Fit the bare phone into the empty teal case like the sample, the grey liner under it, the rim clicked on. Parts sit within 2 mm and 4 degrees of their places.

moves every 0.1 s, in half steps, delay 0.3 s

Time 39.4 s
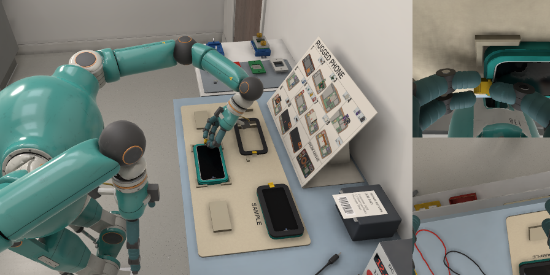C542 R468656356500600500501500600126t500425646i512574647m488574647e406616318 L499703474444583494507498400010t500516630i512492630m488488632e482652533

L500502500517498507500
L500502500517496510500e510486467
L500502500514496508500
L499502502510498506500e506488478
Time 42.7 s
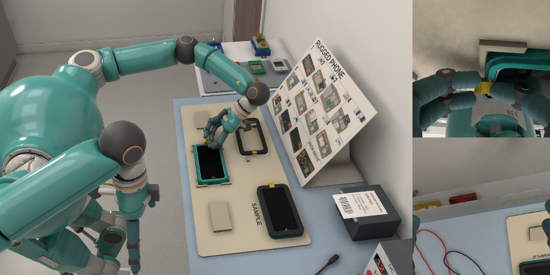C542 R468656356500600500501500600126t500425646i512574647m488574647e406616318 L499703475434575496510504401010t500517630i512492630m488488631e483649528

L499502502495500497500
L499502502495500497500
L499502502495500497500
L499506502
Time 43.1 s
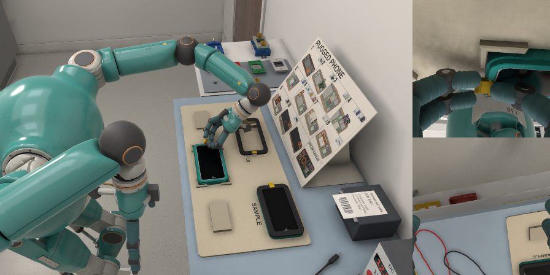C542 R468656356500600500501500600126t500425646i512574647m488574647e406616318 L499703475434575496510503401010t500517630i512492630m488488631e483650528

L499508502
hold
hold
hold
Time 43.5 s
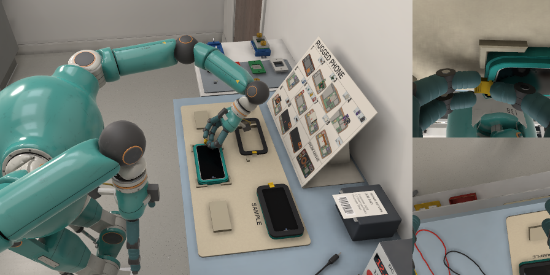C542 R468656356500600500501500600126t500425646i512574647m488574647e406616318 L499703475435576493510499400010t500517630i512492630m488488631e483650530

hold
L499502502
L500496500
hold
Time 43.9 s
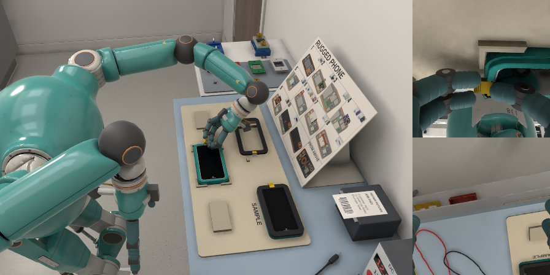C542 R467656356500600500501500600126t500425646i512574647m488574647e406616318 L499703474435576493510499400010t500517630i512492630m488488632e483650530

hold
hold
L500500500503500499500
L502500501504500498500
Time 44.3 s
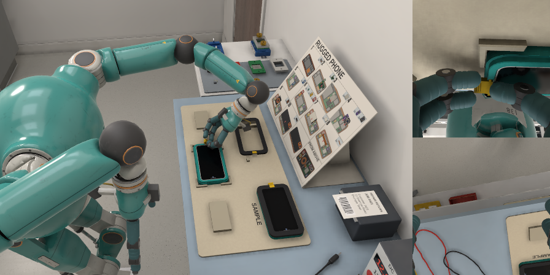C542 R468656356500600500501500600126t500425646i512574647m488574647e406616318 L499703475435576493510499400010t500517630i512492630m488488632e483650530

hold
hold
hold
L502500501501498498500
hold
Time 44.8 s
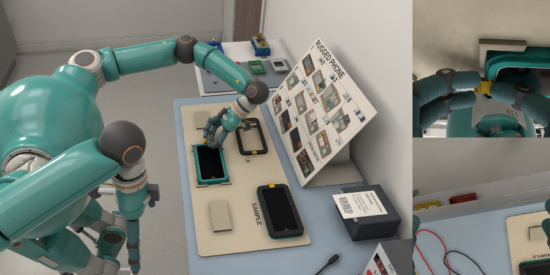C542 R468656356500600500501500600126t500425646i512574647m488574647e406616318 L499703475436577494510501400010t500517630i512492630m488488632e483649530

L500500500500498500500
hold
hold
L502500501498498499500
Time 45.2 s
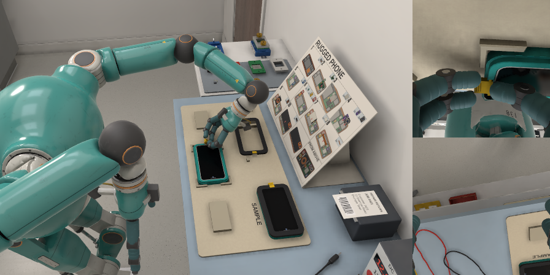C542 R468656356500600500501500600126t500425646i512574647m488574647e406616318 L499703475437577494511501401010t500517630i512492630m488488632e483649530

L502500501497498498500
L502504501
L500508500
hold
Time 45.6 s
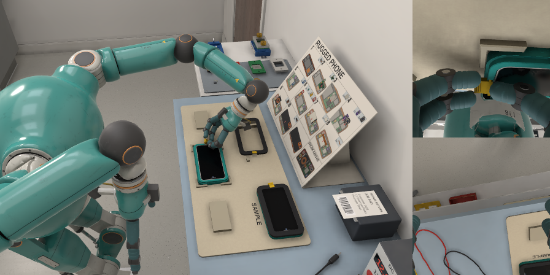C542 R468656356500600500501500600126t500425646i512574647m488574647e406616318 L500703475437577493512500401010t500517630i512492630m488488632e483649530

hold
L501504503
hold
hold
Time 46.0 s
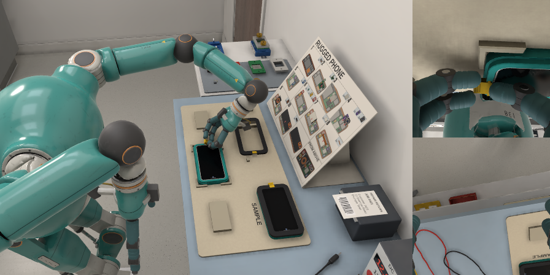C542 R467656356500600500501500600126t500425646i512574647m488574647e406616318 L499703474437577492512499401009t500516630i512492630m488487632e482649531

Lt500497499m500505497
hold
L501498503
L500488500e497486501
L498486499503500495500
L498490499504500486500
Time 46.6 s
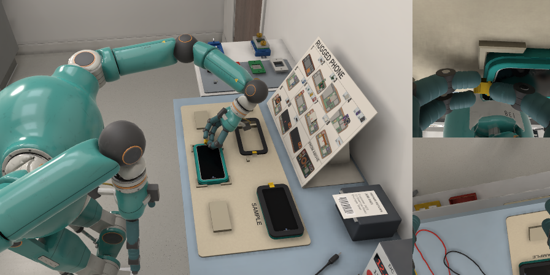C542 R467656356500600500501500600126t500425646i512574647m488574647e406616318 L499703474437577492512499401010t500516630i512492630m488488632e482649531

L498496499506502478500
L498496499507502472500
L498496499508502467500
L497496498507504465500
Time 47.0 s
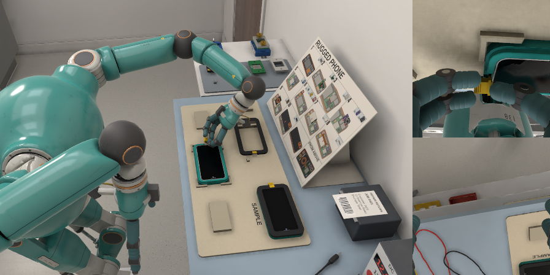C542 R468656356500600500501500600126t500425646i512574647m488574647e406616318 L499701474443582494512501401010t500516630i512492630m488488631e482646532

L497496498507504465500
L497498501509502466500
L497498501508502467500
L498498499508502470500
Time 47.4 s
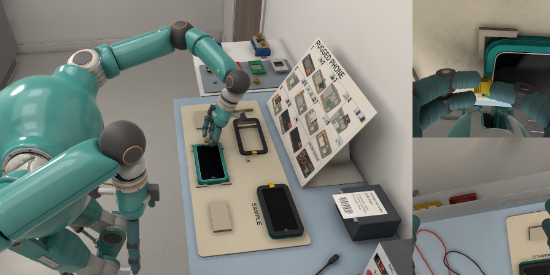C542 R468656356500600500501500600126t500425646i512574647m488574647e406616318 L499701474465594500510503401010t500516630i512492630m488488631e479640537

L498498499506502478500e493480505
L498500499504502486500
L500500500502500492500
hold
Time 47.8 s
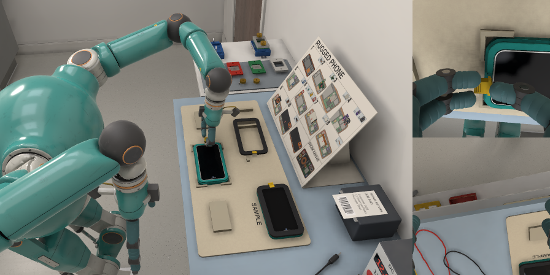C542 R468656356500600500501500600126t500425646i512574647m488574647e406616318 L499700474487599506509507401010t500516630i512492630m488488631e477635539

hold
L499504502494500499500
L499508502490500497500
L499510502
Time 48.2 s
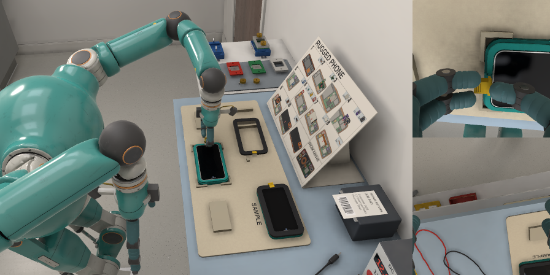C542 R468656356500600500501500600126t500425646i512574647m488574647e406616318 L499700474492599507510508401010t500516630i512492630m488488631e476633540

L500508500
L500508500
L500508500
L500508500
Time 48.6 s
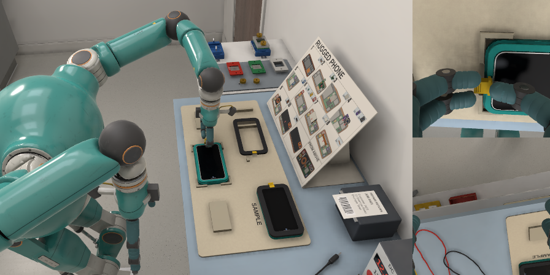C542 R468656356500600500501500600126t500425646i512574647m488574647e406616318 L499702475494600503510504401010t500516630i512492630m488488631e475634542

L500504500
hold
hold
Lt500498499m500502499
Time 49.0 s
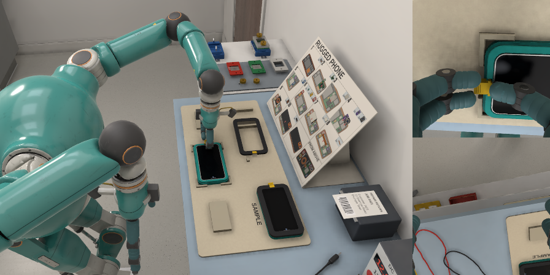C542 R468656356500600500501500600126t500425646i512574647m488574647e406616318 L499704475494600503510504401010t500516630i512492630m488488631e475635542

Lt500501500m500501500
Lt500502500i500498500m500498500
Lt500503500i500497500m500497500
Lt500506500i500491501m500492500
Lt500503499i500491500m500494499
Lt500501499i500493500
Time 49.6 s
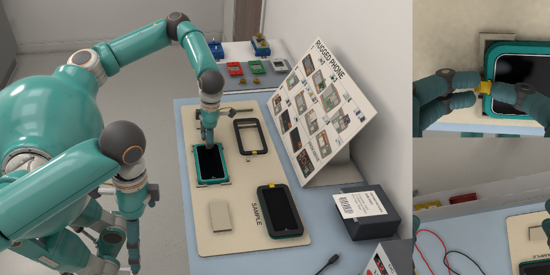C542 R468656356500600500501500600126t500425646i512574647m488574647e406616318 L499703475494600503510504401012t500518630i512491630m488487631e475635542

Li500497500
Lt500499500
hold
hold
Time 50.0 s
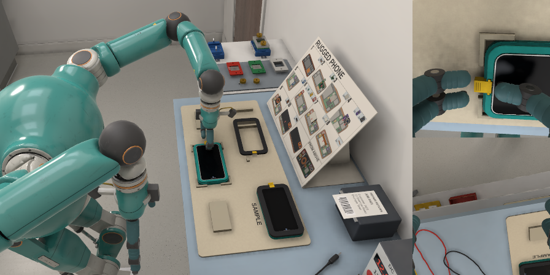C542 R468656356500600500501500600126t500425646i512574647m488574647e406616318 L499703475494600503510504401023t500521629i512482630m488481631e475635542

hold
L512484500500502500500t500501500i500498500m500499500
L525472501500510500500
L531476502500538500500
L534488501499566502500
L539496500499578502500e509506484
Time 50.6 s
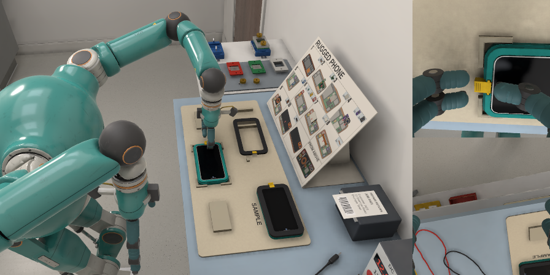C542 R468656356500600500501500600126t500425646i512574647m488574647e406616318 L501701475494600503508504400023t500521630i512481630m488480631e475635542

L544500500500582500500e511508481
L547500502500584500500e510508483
L547500502499584502500
L548498501497584501500
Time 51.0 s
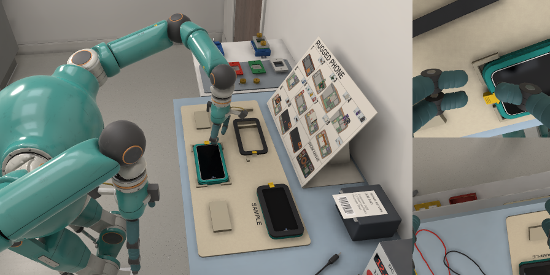C542 R468656356500600500501500600126t500425646i512574647m488574647e406616318 L509699475495600505462502408024t500521630i512480630m488480631e477635539

L546502501497582501500
L541500501500574500500
L535500500500564500500
L525498501500546500500
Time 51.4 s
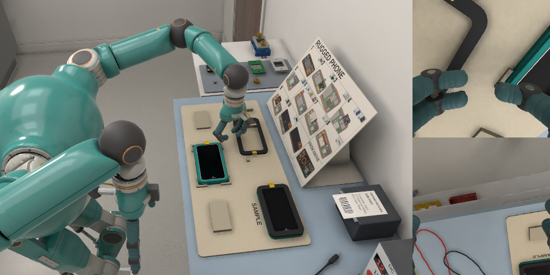C542 R468656356500600500501500600126t500425646i512574647m488574647e406616318 L519699475497600505415500447024t500521630i512480630m488480631e479638535

L515500502500530500500
hold
L503500499
hold
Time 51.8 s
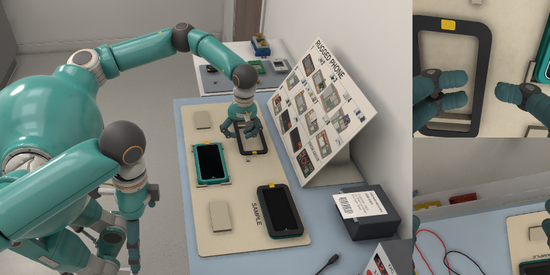C542 R468656356500600500501500600126t500425646i512574647m488574647e406616318 L526699475499600506401500486024t500521630i512480630m488480631e481640532

hold
L498514499498500499500
L498526496497502501500
L499526497
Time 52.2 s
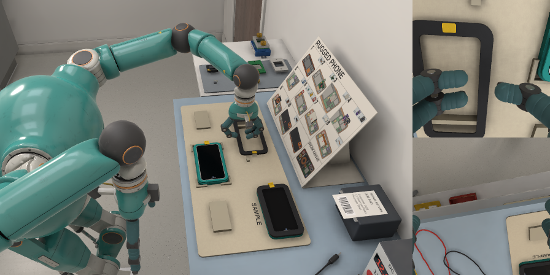C542 R468656356500600500501500600126t500425646i512574647m488574647e406616318 L527699475499600506401500490024t500521630i512480630m488480631e481640531

L499520497
L500518500
L499516502
L499510502
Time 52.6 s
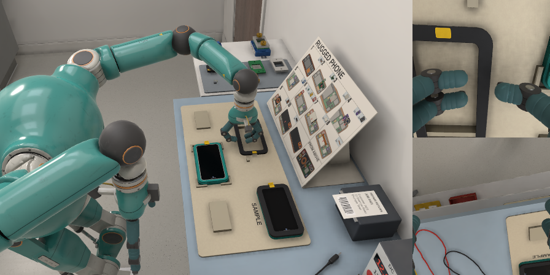C542 R468656356500600500501500600126t500425646i512574647m488574647e406616318 L527703475499600505400499490024t500521630i512480630m488480631e481642532

L500504500
hold
hold
Lt500494500i500505500m500505500
